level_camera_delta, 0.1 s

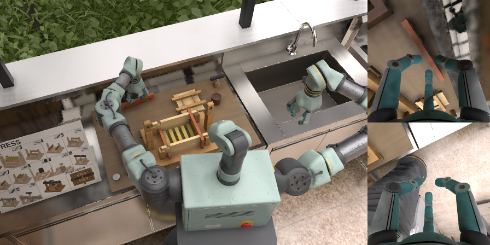R 453 1046 757, 0 100 -1, 84 0 -54, 31, tips 0 -24 146, 20 12 146, -20 11 146. L -231 1273 1042, -6 99 12, -44 -14 89, 33, tips 0 24 147, 21 -12 147, -21 -12 147. Base. Camera 1352, 0 82 57, 100 0 0

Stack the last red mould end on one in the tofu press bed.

R500500501500500500501t500499500i500500500m500500500 L500505501501500500500t500500500i500500500m500500500 B500500500
